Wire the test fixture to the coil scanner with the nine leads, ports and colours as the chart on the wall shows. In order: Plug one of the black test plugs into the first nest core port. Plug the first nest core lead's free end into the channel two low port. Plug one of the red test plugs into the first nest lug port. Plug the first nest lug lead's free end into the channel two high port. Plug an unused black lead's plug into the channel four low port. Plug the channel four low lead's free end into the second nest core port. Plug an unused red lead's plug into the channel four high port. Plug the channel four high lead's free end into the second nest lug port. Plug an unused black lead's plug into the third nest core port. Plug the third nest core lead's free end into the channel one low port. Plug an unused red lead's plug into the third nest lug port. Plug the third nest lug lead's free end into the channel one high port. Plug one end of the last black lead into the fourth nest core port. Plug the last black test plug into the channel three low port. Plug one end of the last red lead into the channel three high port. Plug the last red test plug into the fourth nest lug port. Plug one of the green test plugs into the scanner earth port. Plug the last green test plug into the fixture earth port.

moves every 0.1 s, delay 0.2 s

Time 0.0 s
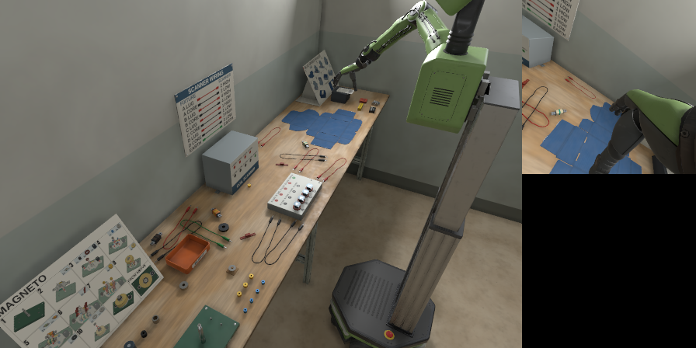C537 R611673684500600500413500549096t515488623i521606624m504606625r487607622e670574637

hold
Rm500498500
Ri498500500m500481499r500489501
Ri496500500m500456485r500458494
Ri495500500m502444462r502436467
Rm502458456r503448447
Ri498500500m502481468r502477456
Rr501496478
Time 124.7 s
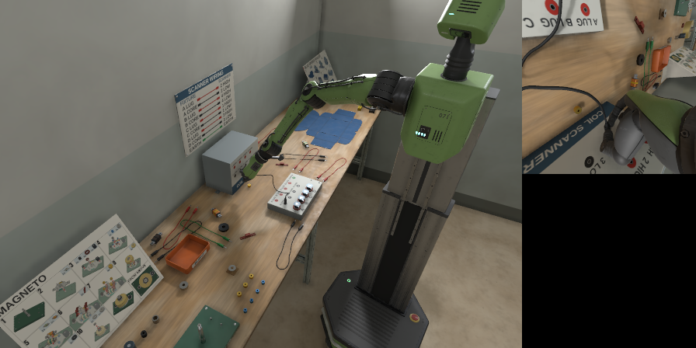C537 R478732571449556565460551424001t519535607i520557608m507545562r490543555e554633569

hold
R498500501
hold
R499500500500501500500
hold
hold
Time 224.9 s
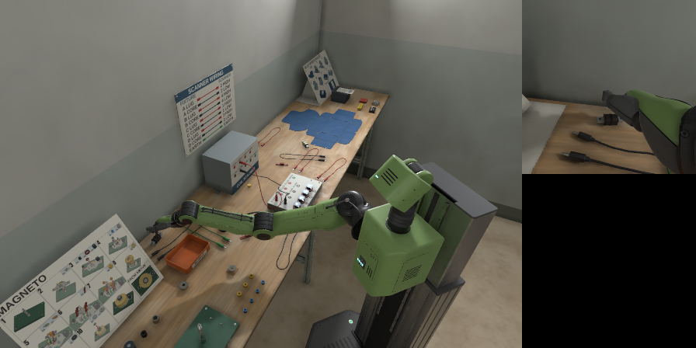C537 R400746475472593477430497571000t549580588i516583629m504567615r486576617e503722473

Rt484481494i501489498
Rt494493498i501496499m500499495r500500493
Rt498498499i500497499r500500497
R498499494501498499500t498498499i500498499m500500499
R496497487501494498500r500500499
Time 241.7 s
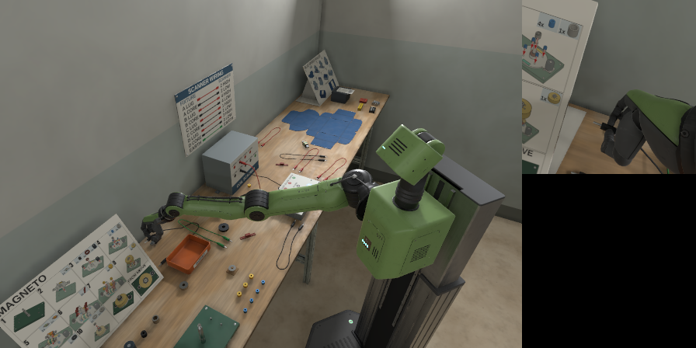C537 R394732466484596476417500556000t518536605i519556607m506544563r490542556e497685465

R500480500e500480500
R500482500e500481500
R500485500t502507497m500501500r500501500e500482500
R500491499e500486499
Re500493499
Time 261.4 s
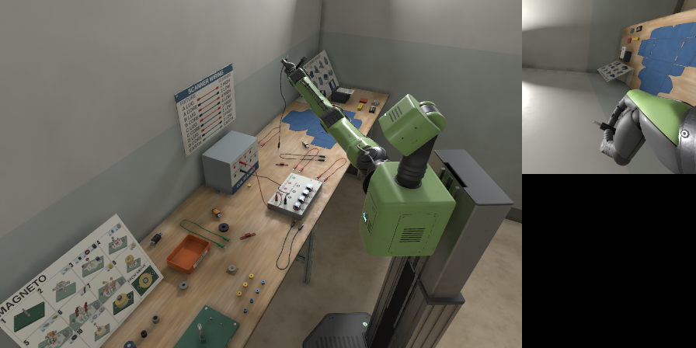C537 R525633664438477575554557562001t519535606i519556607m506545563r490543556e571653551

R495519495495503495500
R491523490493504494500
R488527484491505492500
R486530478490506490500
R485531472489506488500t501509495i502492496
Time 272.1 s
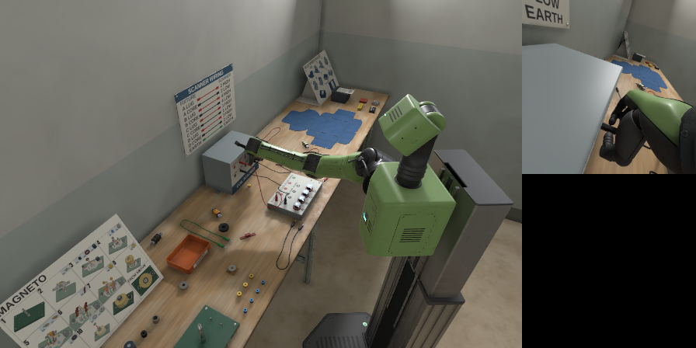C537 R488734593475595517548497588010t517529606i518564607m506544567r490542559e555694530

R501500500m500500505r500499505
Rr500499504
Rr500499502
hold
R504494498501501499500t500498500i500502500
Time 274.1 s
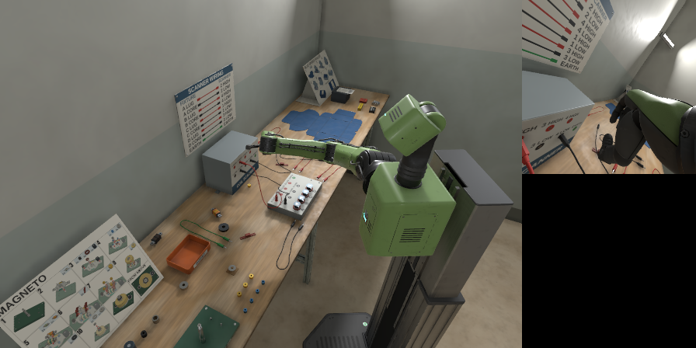C537 R503705581499590544501456590013t517528606i518567607m506543574r490540566e577685544

R505501488504489487500
R506502487504489487500
R506502488503490488500
R505503489503492489500
R504502491502493491500
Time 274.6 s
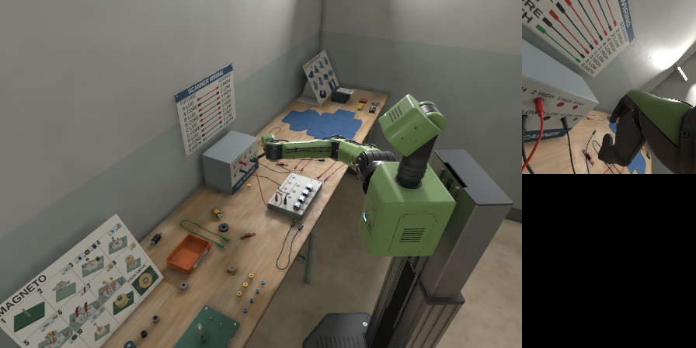C537 R507705575510585552471452583013t517528606i518567607m506543574r490540566e582682546

R503502492502494493500
R502501495501497496500
R501500498500499498500
hold
hold
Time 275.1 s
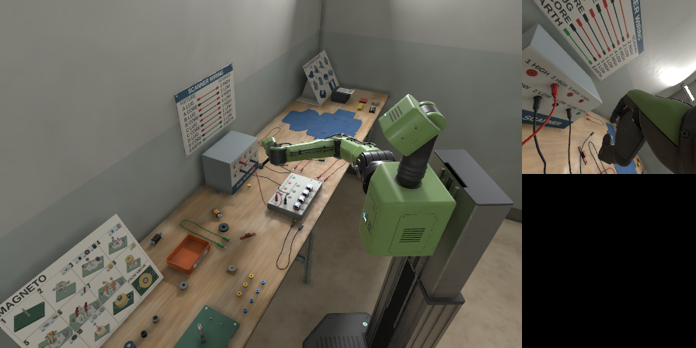C537 R509706572515582556459453578013t517528606i518567607m506543574r490540566e584681547

hold
R500496499e500496500
R500489499e500489500
R500482500e500482500
R500477500e500478500
R500472500e499476501
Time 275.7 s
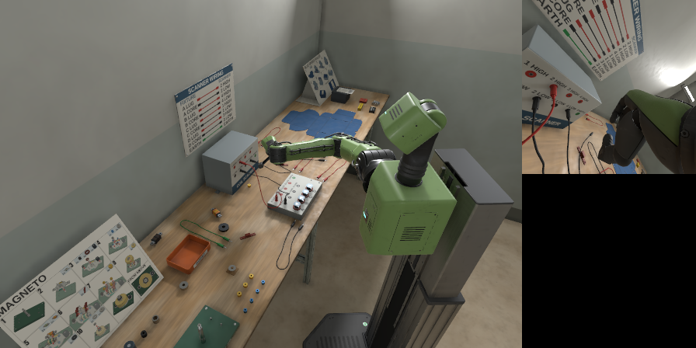C537 R509702572515582556459454579013t517528606i518567607m506543574r490540566e583677547

R501473500e499476501
R501476500e500477500
R501478500e500478500
R501478500e500478500
R501478500e500478500
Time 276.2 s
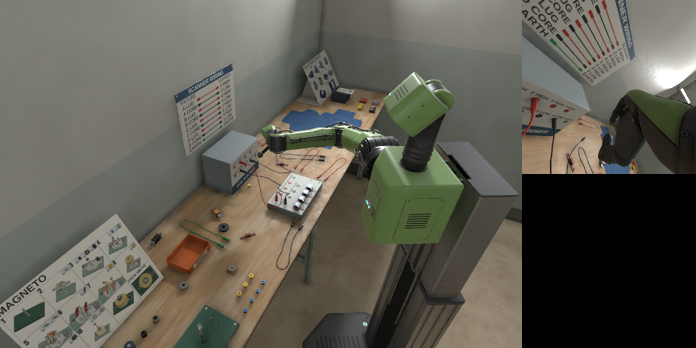C537 R509688572515581556459453579013t517528606i518567607m506543574r490540566e583664547

R500478500e500478500
R500481500e501479500
R501488500e502484500
hold
hold
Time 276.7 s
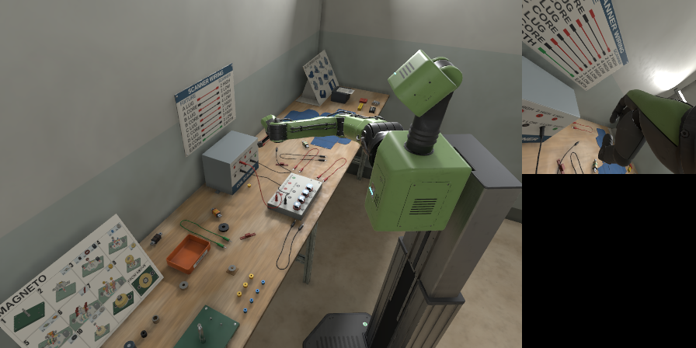C537 R509677572515582556459454579013t517528606i518567607m506543574r490540566e584653547

hold
hold
hold
R500499499 B500500501
B500500506
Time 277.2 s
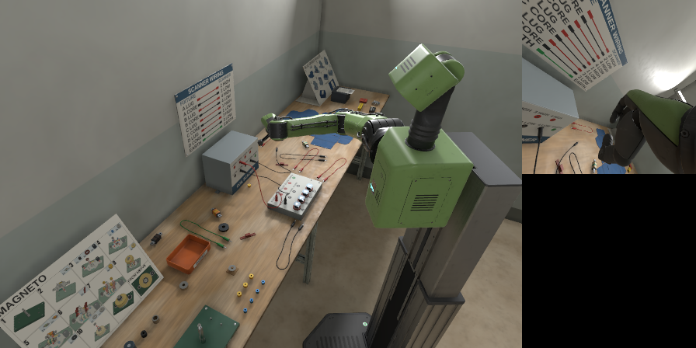C537 R509677572515582556459454579013t517528606i518567607m506543574r490540566e584652547

B500500514
B500500524
R499499499 B500500534
B500500542
R499499499 B500500550
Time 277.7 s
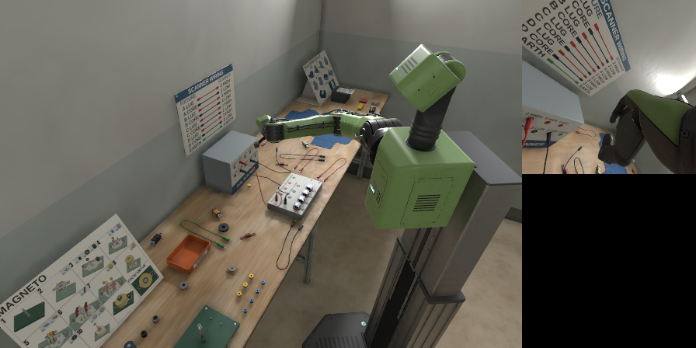C537 R499677565511582557454454576013t517528606i518567607m506543574r490540566e575652544

B500500557
R499500499 B500500564
B500500569
B500500573
B500500577
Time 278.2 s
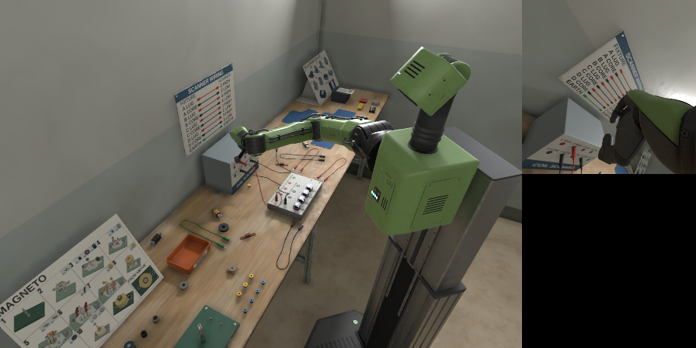C537 R471677536498582557438454564013t517528606i518567607m506543574r490540566e550653533

R500499499 B500500580
B500500581
R500500499500499500500 B500500580
B500500579
B500500577
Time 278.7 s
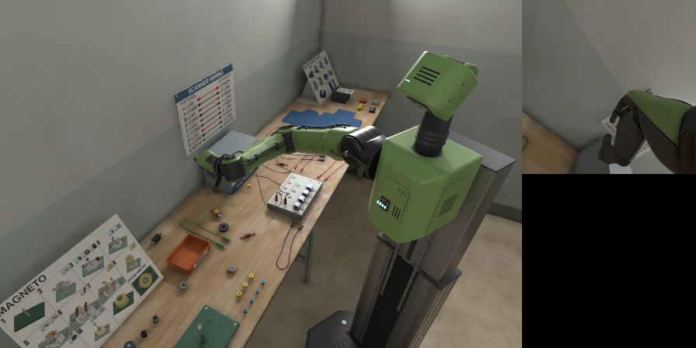C537 R445677489481582554422454542013t517528606i518567607m506543574r490540566e521653510

B500500574
B500500569
B500500564
B500500558
B500500551
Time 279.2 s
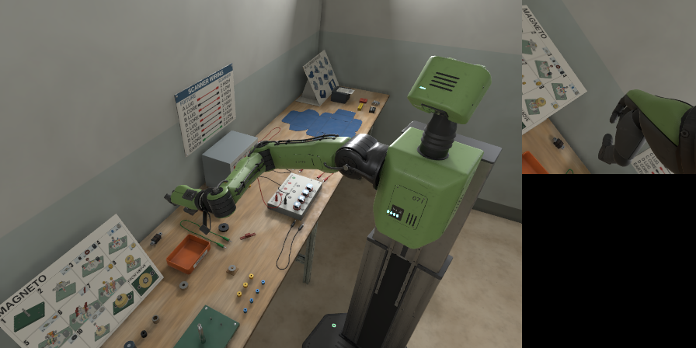C537 R434677442467582547413454519013t517528606i518567607m506543574r490540566e501653483

B500500542
B500500534
R501500501500501500500 B500500525
B500500515
R500500501 B500500506
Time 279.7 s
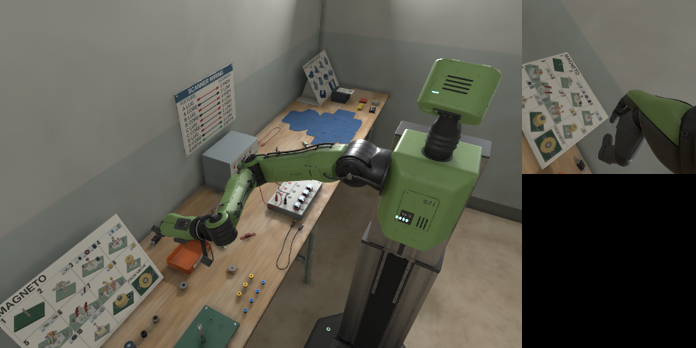C537 R434677415460582542411454506013t517528606i518567607m506543574r490540566e494653465

B497500501
B491500499
B483500499
B477500499
B471500499
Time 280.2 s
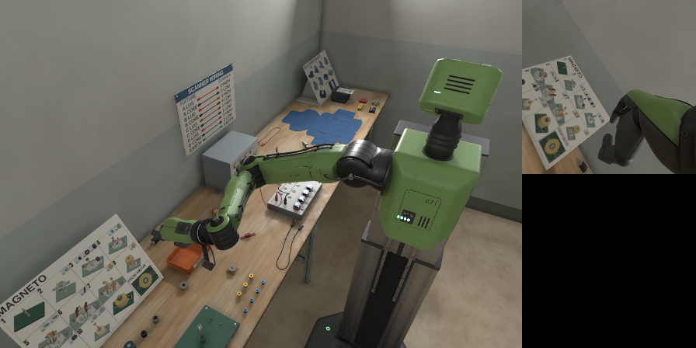C537 R435677416460582542411454505013t517528606i518567607m506543574r490540566e496653468

R501499501 B465500499
B459500499
B453500499
B448500499
B443500499
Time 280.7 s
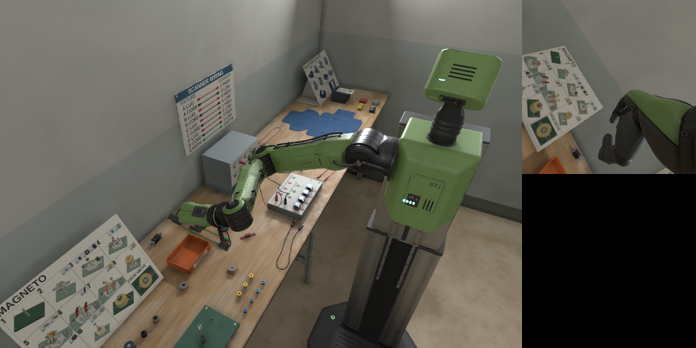C537 R445677434460582542411454505013t517528606i518567607m506543574r490540566e506653486

B440500499
B437500500
B434500499
B430500499
B429500499
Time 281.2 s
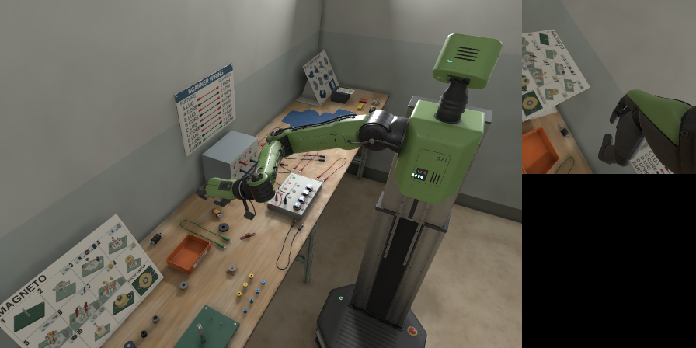C537 R462677464460582542411454506013t517528606i518567607m506543574r490540566e522653515

B428500499
B428500499
B428500499
B429500499
B430500499
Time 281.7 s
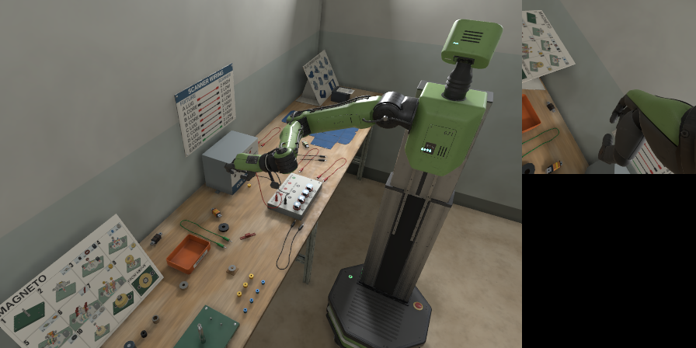C537 R481677500460582542411454506013t517528606i518567607m506543574r490540566e541653550

B433500499
B436500499
B438500499
B442500499
B447500499
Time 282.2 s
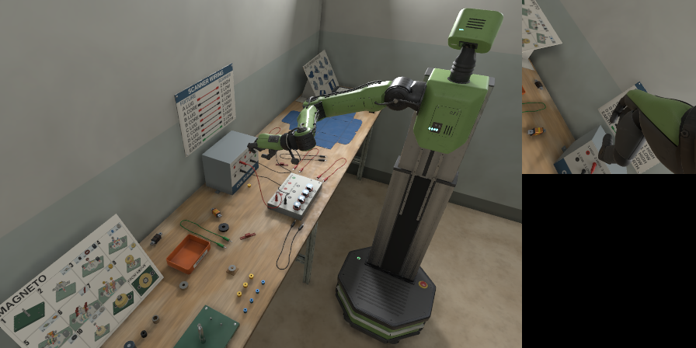C537 R499677532460582542412454506013t517528606i518567607m506543574r490540566e560653582

B452500499
B456500499
B462500500
B468500500
B475500500
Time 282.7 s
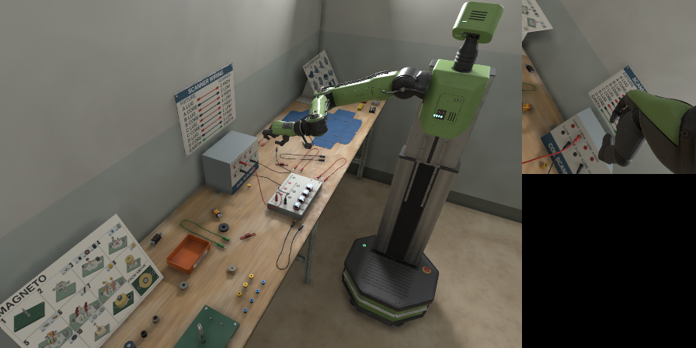C537 R512677555460582542412454507013t517528606i518567607m506543574r490540566e572653605

B481500499
B488500500
hold
hold
hold
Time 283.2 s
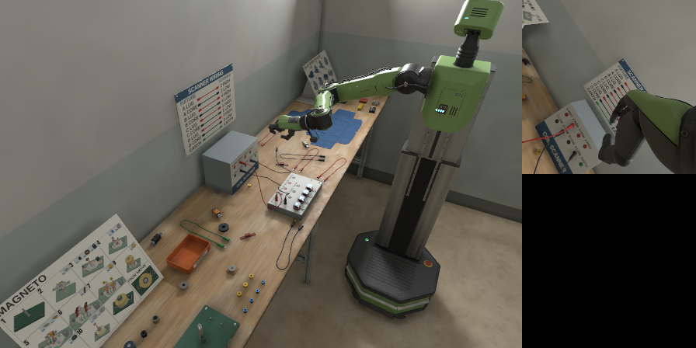C537 R516677563460582542412454507013t517528606i518567607m506543574r490540566e577653613

hold
hold
hold
hold
hold
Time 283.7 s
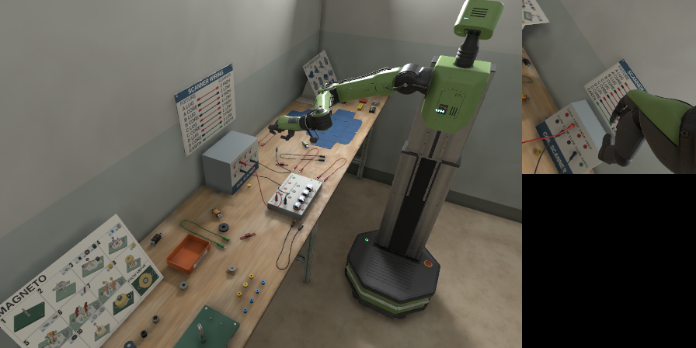C537 R516677563461582542412454507013t517528606i518567607m506543574r490540566e577653613

R495507510502503500500
R490515522505505499500
R486520533507507499500
R484522540508509500500
R484522544509509500500
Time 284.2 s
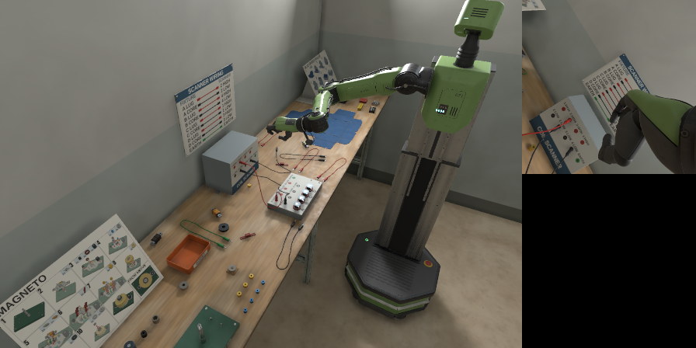C537 R512682571464579550412454510013t517528606i518567607m506543574r490540566e577651615

R486521547510508500500
R488519548510508500500
R489517549510507500500
R490517550510506500500
R492516550509505500500
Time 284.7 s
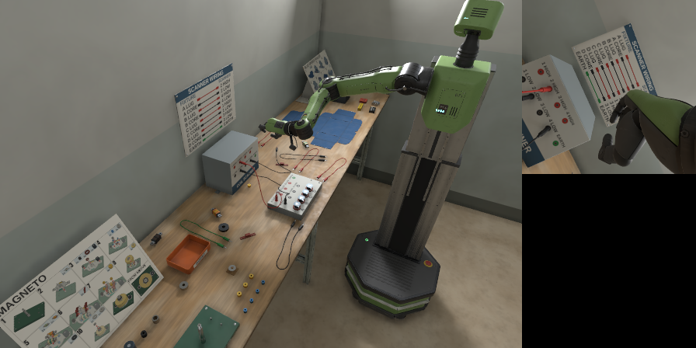C537 R505693598474568568414452515013t517528606i518567607m506543574r490540566e578647620

R495517550509504499500
R498519549509503497500
R502523548508501495500
R506527546507500493500
R510530543505498491500
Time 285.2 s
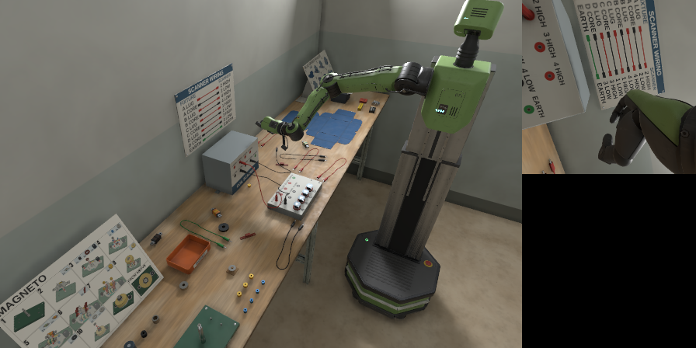C537 R502704626481557580413453512013t517528606i518567607m506543574r490540566e581646624

R514533539503497490500
R518536536502496489500
R521536533501496488500
R522537531499497487500
R520538528498497487500
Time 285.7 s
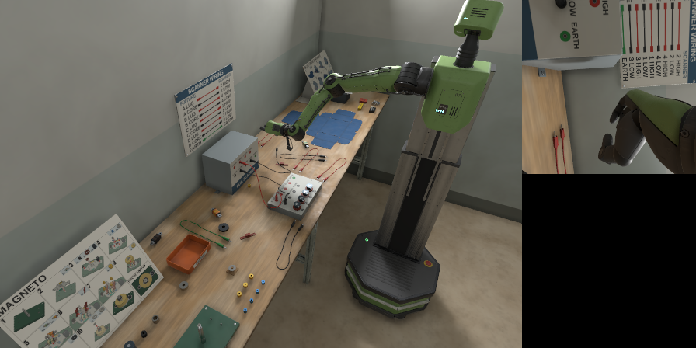C537 R511722648487554583405471504013t517528606i518567607m506543574r490540566e587649631

R516537521496499488500
R511535513495500490500
R507530506495501493500
R504522501496501495500
R502512499
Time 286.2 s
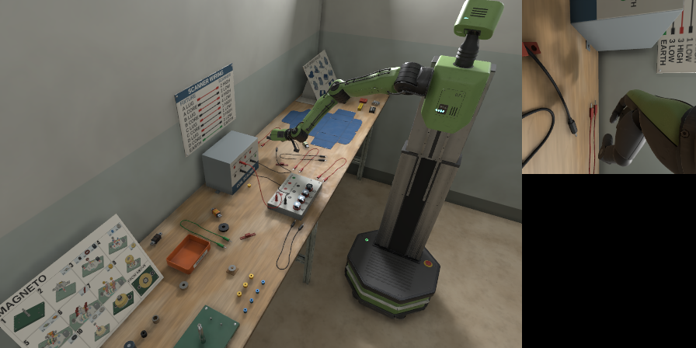C537 R519741658498561579401491504013t517528606i518567607m506543574r490540566e594659632

hold
R501500500500500500500
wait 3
R499499499
hold
R500499499
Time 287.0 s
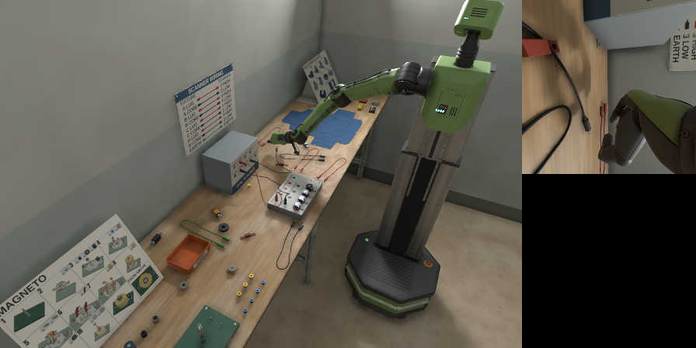C537 R519744657499563578400493505013t517528606i518567607m506543574r490540566e595662631

hold
hold
R499507499500500498500
R498514498499501496500
R498518497497501496500
R499518497496500497500
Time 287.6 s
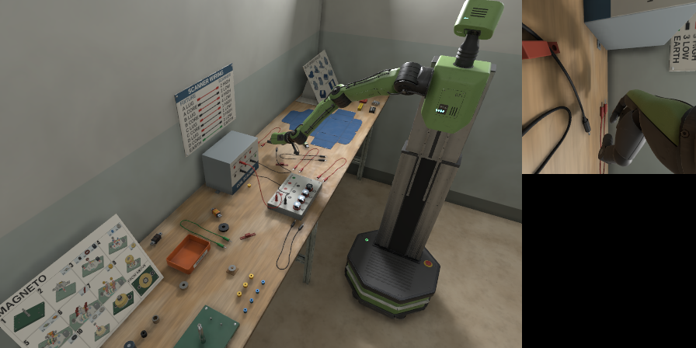C537 R519746657501563578400496505013t517528606i518567607m506543574r490540566e595665628

R500515498496500498500
R501511499496500499500
R501506500
hold
hold
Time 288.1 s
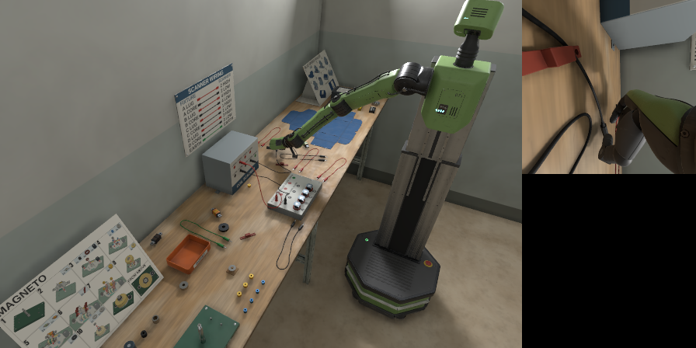C537 R519755656505568573400501506013t517528606i518567607m506543574r490540566e596671623

hold
R500501499
R500503500499500500500
R500505500498500500500
R500505500498500500500
R501504500498500500500
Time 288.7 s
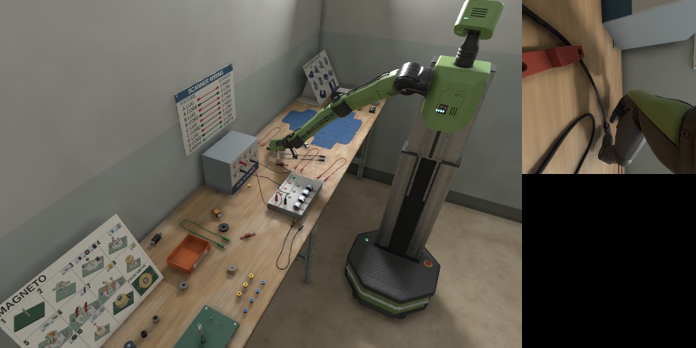C537 R519756656505569572400501506013t517528606i518567607m506543574r490540566e595672622

R501504499498500500500t500500501
R500500500500500500500i500500501
Rt501499501
hold
R501501500
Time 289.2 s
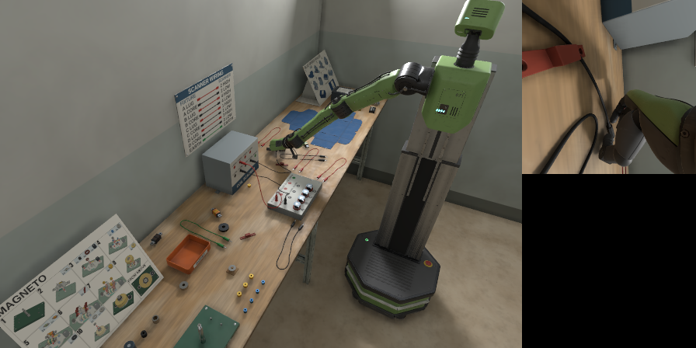C537 R519756656504570571400500506012t517528606i517567607m506543574r490540566e595672622

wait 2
R501501500t501503501i500497501
Rt501505500i501495500
hold
Ri501494500
Rt500502500i500495500
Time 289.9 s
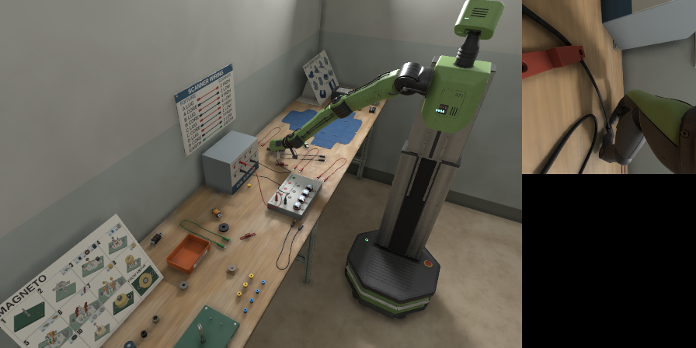C537 R518756656504570571400500506007t517531606i518563608m506543574r490540566e595672622

Ri500495500
Rt500502500i501495500
Rt500503500i501495500
Rt500503500i500495500
Rt500502498i500497498
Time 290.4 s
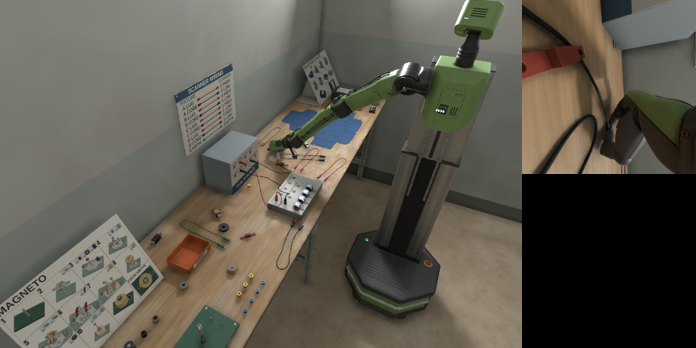C537 R518756656504570571400500506002t517534607i518558608m506543574r490540566e595672622

Rt501509494i502491494m500500498r500500498
Rt502515490i503485489m500500497r500500497
Rt503517490i504483489m500500497
R501499500t502518490i503482489m500500497r500500497
R500490501502500502500t503518490m500500497r500500497
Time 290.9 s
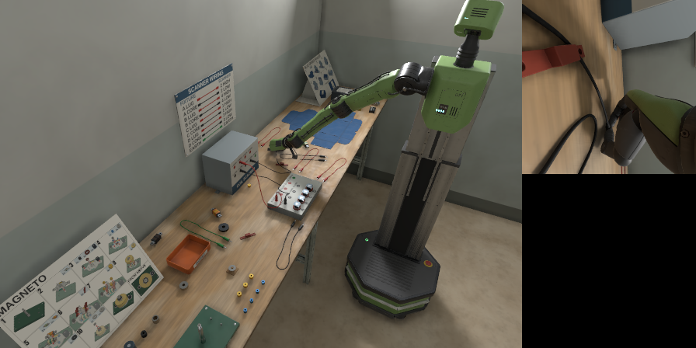C537 R518756656504570571400500506001t517535606i519557607m506543571r490540563e595672622

R497478502503499504500t502517490i503484490m500500497
R494467501503496507500t502512493i502488493m500500497r500500497
R492463500502493508500t501508495i501492495m500500497
R487471501497489505500t501509495i501491495m500500497r500501497
R482483503492487501500t501512494i502489494m500500497
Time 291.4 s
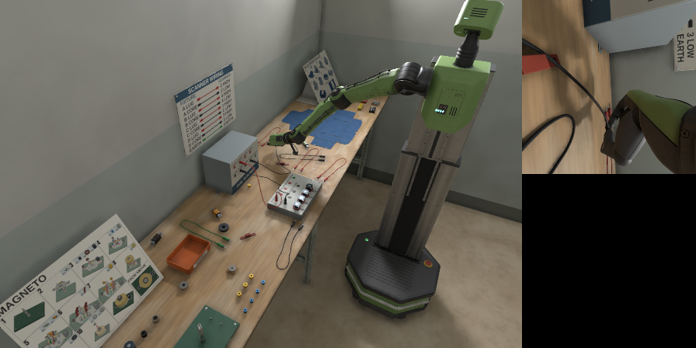C537 R516743656493567574400491500001t518534606i518557608m506543567r490540559e594659632

R481491504489488498500t501511494i502490494m500500497r500501498
R483494504488489497500t501509495i502492495m500501498r500501499
R487493503488489495500t501510495i502491495r500501499
R490492502489489494500m500501499r500502499
R492491500489490494500t501509495i501492495
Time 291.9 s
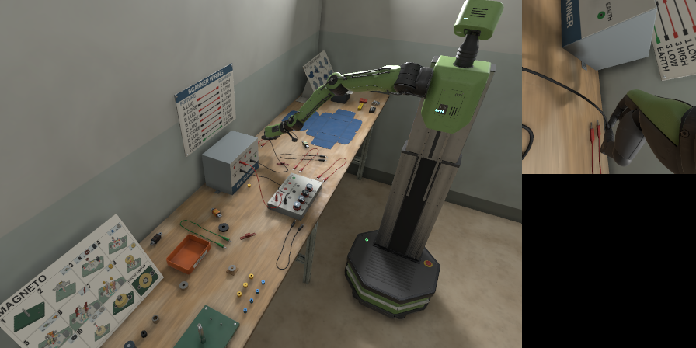C537 R506738657481580556403492479001t518534606i519557608m506544563r490542556e589647634

R494490498488491493500
R497488496487491492500
R500487496487492491500
R503485494488493490500
R506483493488493490500
